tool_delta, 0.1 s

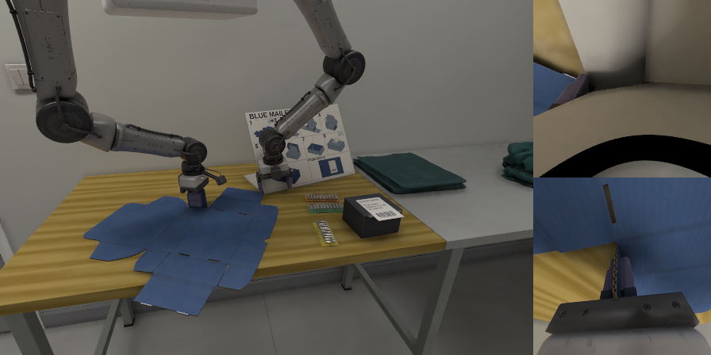R -229 453 847, -1 100 -1, -24 -1 -97, 2. L 26 454 963, 6 99 14, 98 -9 18, 94. Base. Camera 480, 0 40 92, 100 1 0

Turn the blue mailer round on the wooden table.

R486516508494494504498 L503518505500500502500 B500500500
